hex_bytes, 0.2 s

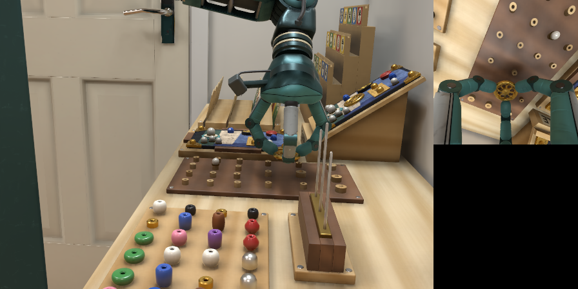R 114 216 695, 1 100 0, 12 0 99, 36, tips 0 -27 136, 23 13 136, -22 13 136. Base. Camera 248, 0 27 96, 100 -2 0

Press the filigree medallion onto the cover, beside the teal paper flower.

91AA177D57FF80780EDBD800800800800800800800800800800800800
